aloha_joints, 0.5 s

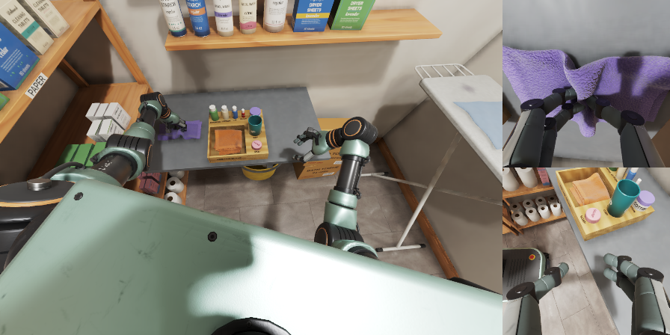R joints 18 -7 98 29 -103 10, 526 -63 160, 14 58 -80, 99 -3 15, 51, tips 0 -35 145, 12 33 147, -12 34 146. L joints 38 31 36 29 -66 -98, 594 548 22, 24 3 -97, -31 95 -5, 4, tips 0 9 144, 12 -17 144, -12 -8 147. Torso joints 706. Base. Camera 115 18 728, 44 12 -89, 26 -97 0
[0.664, 0.535, 0.627, 0.504, -1.144, -1.709, 0.03, 0.000, 0.009, 0.144, 0.012, -0.017, 0.144, -0.012, -0.008, 0.147, 0.306, -0.127, 1.711, 0.506, -1.804, 0.183, 0.40, 0.000, -0.035, 0.145, 0.012, 0.033, 0.147, -0.012, 0.034, 0.146, 0.706, 0.000, 0.000, 0.000]

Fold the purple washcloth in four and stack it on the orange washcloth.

[0.564, 0.624, 1.031, 0.564, -1.432, -1.556, 0.00, 0.000, -0.008, 0.135, 0.012, -0.009, 0.142, -0.012, 0.012, 0.138, 0.305, -0.126, 1.712, 0.506, -1.804, 0.183, 0.41, 0.000, -0.035, 0.145, 0.012, 0.033, 0.146, -0.012, 0.034, 0.146, 0.706, 0.000, 0.000, 0.000]
